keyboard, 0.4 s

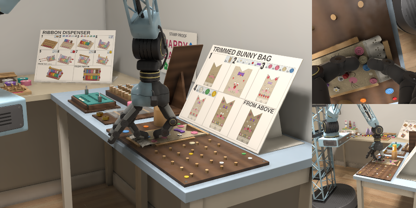R -18 410 1160, 0 100 1, -100 0 -8, 13, tips 0 -21 157, 30 117 164, 0 16 160, -30 117 163. Base. Camera 426, 0 26 97, 100 0 0

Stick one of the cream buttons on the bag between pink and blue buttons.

> a19 r1 s2 j4 z5 index 0 6 -5 middle 0 1 0 ring 0 5 -4
